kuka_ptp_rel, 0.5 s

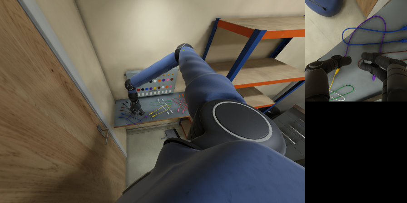R joints 86 52 -118 104 -63 -12 125, 662 -392 80, -1 -6 -100, 96 26 -3, 23, tips 0 -23 159, 15 22 160, -15 22 160. Torso joints 917. Base. Head -44 46. Camera 114 -65 913, 49 -48 -73, -70 -72 0

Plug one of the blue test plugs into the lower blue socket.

PTP_REL {A1 3.62, A2 -8.39, A3 -5.25, A4 -3.31, A5 3.30, A6 1.22, A7 -46.10}
GRIP(23.0)
SET_torso({t1 -1.7})
